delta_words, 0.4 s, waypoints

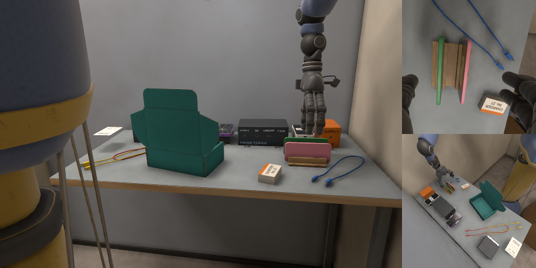R 346 266 848, -5 98 -21, -17 -22 -96, 131, tips 0 -92 176, 15 61 178, -15 61 178. Base. Camera 400, -1 31 95, 100 5 0

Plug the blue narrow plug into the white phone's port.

R right 1 up 7 near 60 tipaway 6 ccw 24 tipleft 3 close 19t500507501i500490500m500490500 B500500500
